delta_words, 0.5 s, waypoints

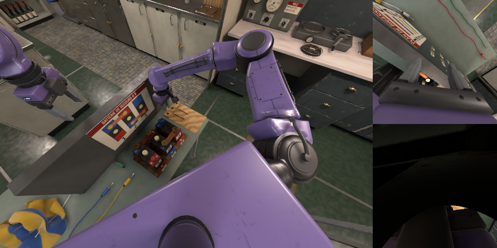R -114 560 407, 0 100 1, 52 0 85, 20. L -384 343 245, 0 100 0, 2 0 100, 66. Base. Head -27 62. Camera 666, 0 88 47, 100 0 0

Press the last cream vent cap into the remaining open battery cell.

R right 19 up 84 near 111 tipnear 1 cw 1 close 11 L right 0
